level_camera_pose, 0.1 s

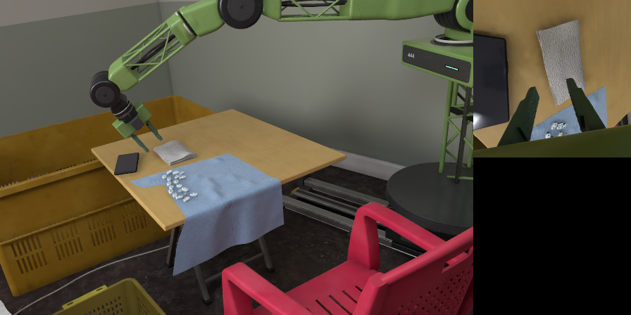R -322 515 1317, 41 88 24, 76 -47 45, 47. Camera 1091, -4 41 91, 100 9 0
R420629579541588524576453545047

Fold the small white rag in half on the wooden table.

R420622577535591521579459546070
